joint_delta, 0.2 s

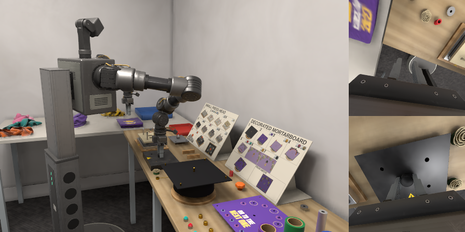R joints 84 39 -125 128 -60 -27 13, 343 -273 45, 0 0 -100, -35 -94 0, 31. L joints 101 41 -117 115 -69 0 -30, 468 292 167, 0 0 -100, -20 -98 0, 28. Torso joints 825. Base. Camera -511 -1412 611, 62 75 -23, 77 -64 1

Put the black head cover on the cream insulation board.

R543495510544468527553490 L500502500502500499500500 B500500500
